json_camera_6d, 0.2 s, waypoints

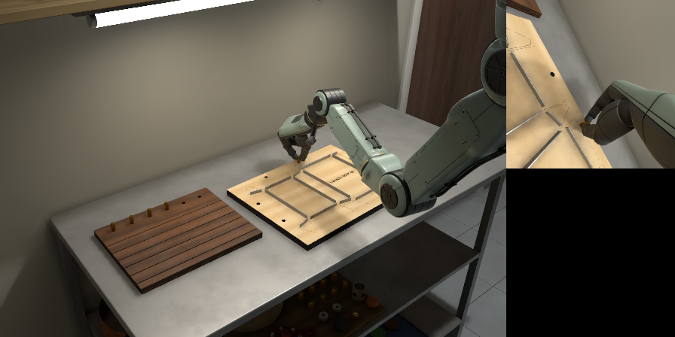R 135 -41 1565, 20 67 72, -82 -29 50, 0, tips 20 42 148, 23 66 151, 8 54 76, -14 51 67. Camera 798, -1 -86 -50
{"arm": {"position": [0.135, -0.041, 1.565], "rotation": [-0.539, 0.687, -0.488, -0.817, -0.287, 0.500], "gripper": 0.000, "thumb": [0.020, 0.042, 0.148], "index": [0.023, 0.066, 0.151], "middle": [0.008, 0.054, 0.076], "ring": [-0.014, 0.051, 0.067]}}

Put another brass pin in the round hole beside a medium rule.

{"arm": {"position": [0.136, -0.038, 1.566], "rotation": [-0.546, 0.685, -0.482, -0.812, -0.292, 0.505], "gripper": 0.000, "thumb": [0.022, 0.050, 0.146], "index": [0.024, 0.057, 0.148], "middle": [0.008, 0.054, 0.076], "ring": [-0.014, 0.051, 0.068]}}
